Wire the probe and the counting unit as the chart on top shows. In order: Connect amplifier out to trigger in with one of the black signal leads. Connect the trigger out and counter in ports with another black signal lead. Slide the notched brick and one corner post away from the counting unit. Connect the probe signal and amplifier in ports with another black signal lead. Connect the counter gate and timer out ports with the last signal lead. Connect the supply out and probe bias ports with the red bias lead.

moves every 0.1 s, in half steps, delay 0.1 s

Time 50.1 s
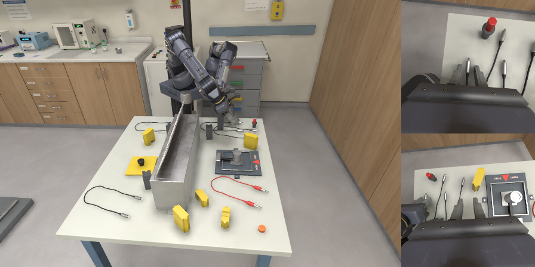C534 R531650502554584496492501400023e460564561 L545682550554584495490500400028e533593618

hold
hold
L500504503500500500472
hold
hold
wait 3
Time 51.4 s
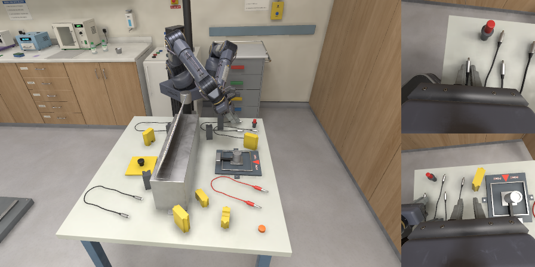C534 R531650502554584496492501400023e460564561 L545679550554584495490500400010e533592618

L496412505
R500500510 L491414508496506502500e513444525
R501504521 L479430517489514504500e520434533
R504508541506500499500 L465456526483520505500e518430539
R505516565508500499500 L450468532478526506500e513428545
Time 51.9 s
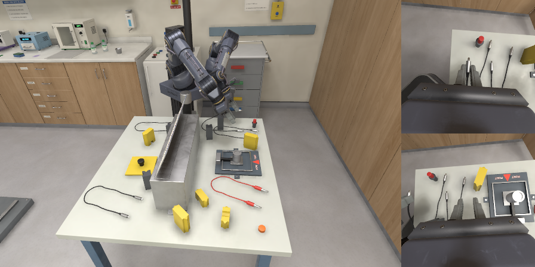C534 R531651504554584497492501400023e460563562 L542660552552584487484495401010e536578624

R507520579511500499500 L444478535477530507500
R506522586513500500500 L445482538477530507500
R505518575511500499500 L451484533481526505500
R504514556508500499500 L462490526486520505500
R503510535 L478494516490512503500
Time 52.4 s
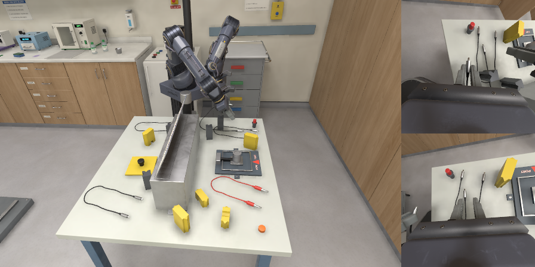C534 R533657524555583505492511401023e457559565 L528655560541581458460475412010e537559637

R502504517 L491496508
hold
hold
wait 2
R508512503
R512528504497500500500
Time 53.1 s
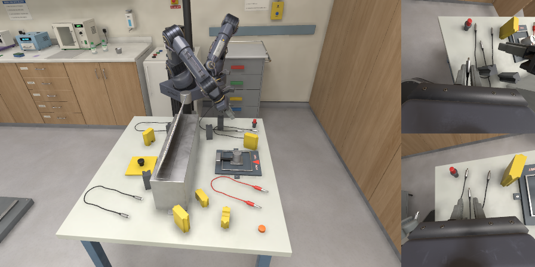C534 R533657526555583506492512401023e457559565 L526655561540581456459473413010e537558638

R521546506
R526558505494502501500
R529568505494502501500
R528566507494502501500
R522556504
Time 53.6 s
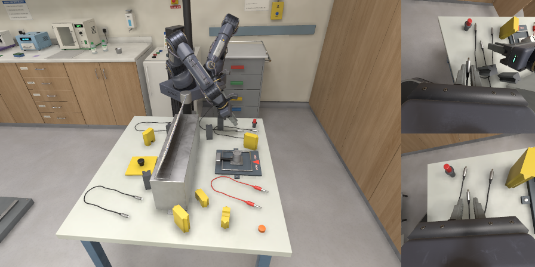C534 R539672526555584503491509401023e464568559 L527655561540581456459473413010e537558638

R518538504
R512528501497500500500
R508522503
R506516502
R505512504
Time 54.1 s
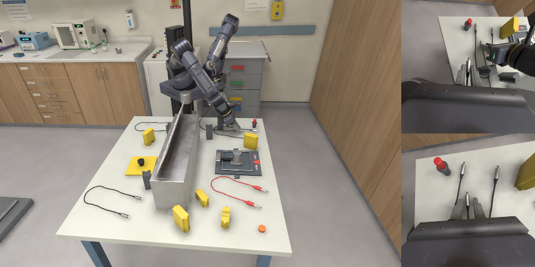C534 R543681526555584501491507401023e467573556 L527655561540581456459473413010e537558638

hold
hold
R500500503500500500477
hold
hold
hold
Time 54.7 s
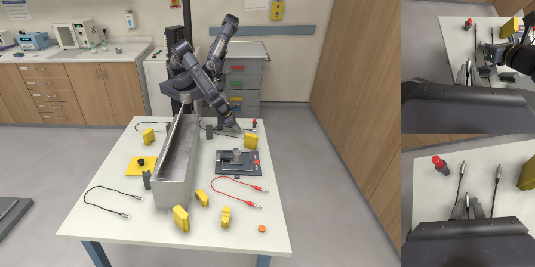C534 R543682527555584501491507401019e468575556 L526655561540581456459473413010e537558638

R500500503
hold
R500498503
R500492503
R500482503
R499458502
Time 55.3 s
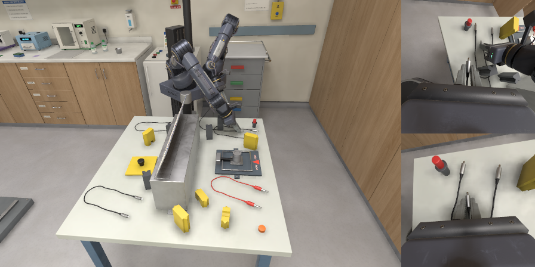C534 R543682527555584501491507401010e468574556 L527655561540581456459473413010e537558638

R499436502
R491416498 L500498503
R484406495 L500496503
R478400493 L500486503
R476400492 L499470502
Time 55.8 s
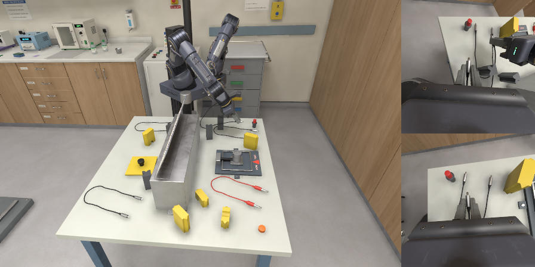C534 R541663525555584501491507401010e464564562 L527655561540581456459473413010e537558638

R476394489 L500442503
R477390490 L500418503
R478388493 L500398503e519468540
R480392497500502500500 L502394507500502500500
R480404510500506500500 L512406520503502500500
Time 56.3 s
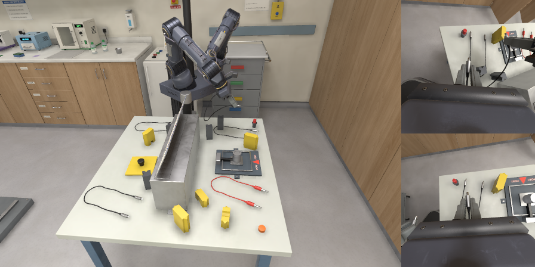C534 R535636523555584501491507401010e457551573 L526636561539581456458473413010e539552645

R481424528497512500500 L520426539505504497500
R483448550494520501500 L535452566509508492500
R485464567494526501500 L545468589513510490500
R486474576496528502500 L552480596516510490500
R484478579496528502500 L553482597516510490500
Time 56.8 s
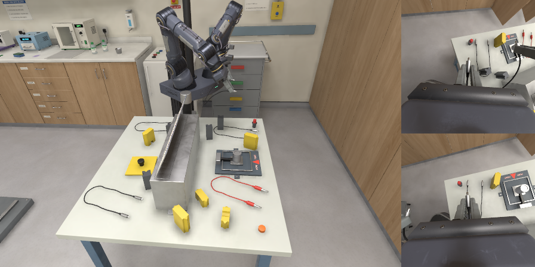C534 R531621533554584490475504403010e449541587 L534622575541582459452481414010e544544660

R483480580494528501500 L554482600514510488500
R482480582496528502500 L552482599514510488500
R479482585497528500500 L552482599516510490500
R475488587499528502500 L550484592513510493500
R471492592502528501500 L549488587508512496500
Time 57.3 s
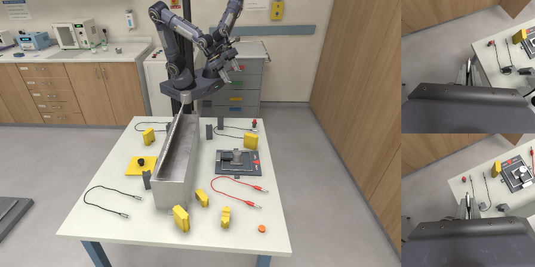C534 R526617553549583474453500412010e437536603 L548618600545582466443497418010e549537683

R468492597502528501500 L549492584504514498500
R466492598500530500500 L546492581503514500500
R467492594500530500500 L544492577502512501500
R473492573500524500500 L543492574502512501500
R482496552502516501500 L543494574502512501500
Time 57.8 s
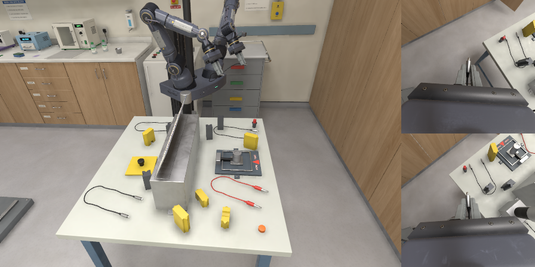C534 R518615577540583463433500426010e423537609 L560616620542583463433500425010e546535710

R491498528 L533494559502510501500
L522496540502506501500
R499500502501502498500 L509498517
hold
hold
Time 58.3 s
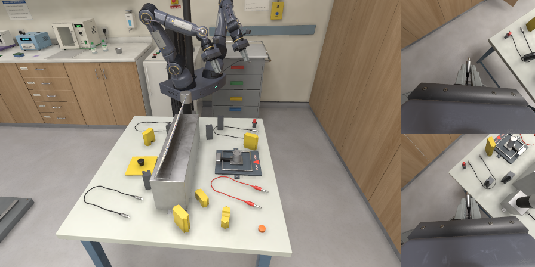C534 R516615582538584461429500430010e421538610 L566615631538584461429500430010e537537726

R500498500
hold
hold
hold
R498500499
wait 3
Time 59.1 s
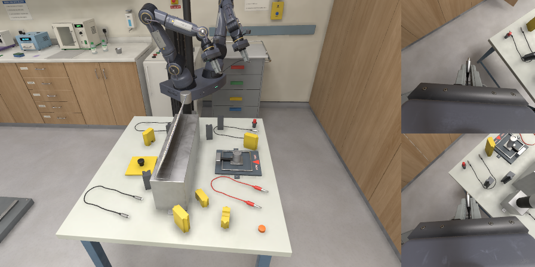C534 R516615581538584461429500430010e421538610 L566615631539584461429500430010e537537726

B499499501
B495497503
B489493505
B482489508
R495498503 L494498501 B476486512
B470482515
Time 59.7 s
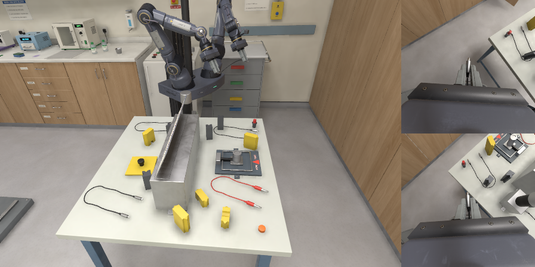C534 R513615583539584462429500429010e417538610 L563615633539584462430500429010e532537728

B465478518
B459475520
L497498500 B455472523
B451470524
B447467526
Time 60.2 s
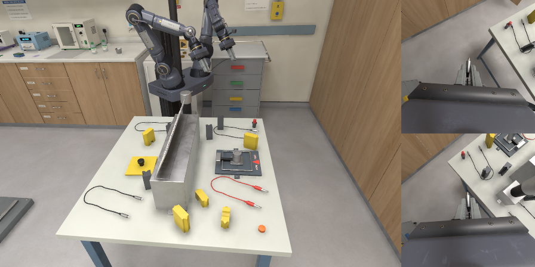C534 R498615591541584464434500425010e400538611 L543615644541584464435500424010e507537736

B444465528
B441462530
B439461531
B436460532
B435459533
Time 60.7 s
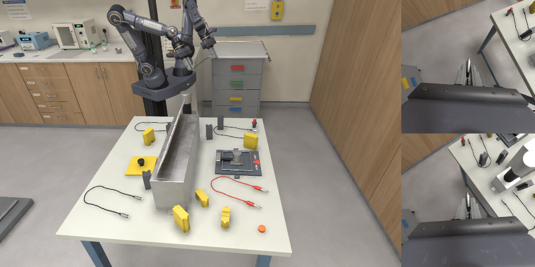C534 R472615600545584469442500418010e373538611 L513615658545584469443500418010e467537746

B436459532
B436459532
B436459532
B437460531
B439462530
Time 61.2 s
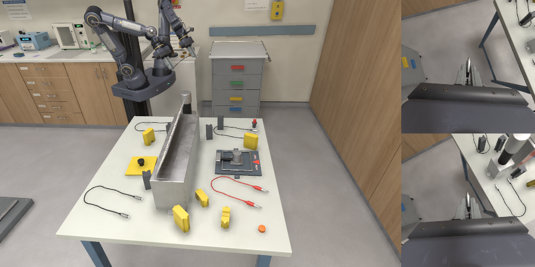C534 R439614609548584475453500412010e337538606 L471615671549584475454500411010e411537753

B440463530
B445465528
B448467527
B452470524
B455472522
